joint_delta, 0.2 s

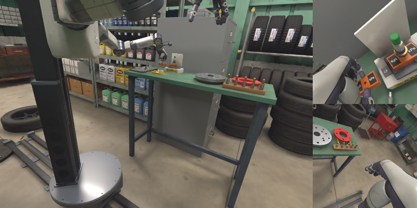R joints 91 56 -56 105 72 -98 42, 556 -286 1209, 0 0 -100, 100 0 0, 96, tips 15 -12 123, 21 106 124, 4 106 125, -13 107 122, -28 104 102. L joints 42 49 -30 88 28 -93 60, 605 461 935, -6 -2 -100, -67 -74 6, 16, tips 17 -23 107, 18 -64 109, 6 -45 62, -10 -41 57, -22 -41 51. Torso joints 710. Base. Camera 228 -903 1129, 23 90 -38, 97 -22 5

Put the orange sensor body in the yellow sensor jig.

L488485498594511408542485t499496498i501510495m500500500r499499499l500500500 B500500500
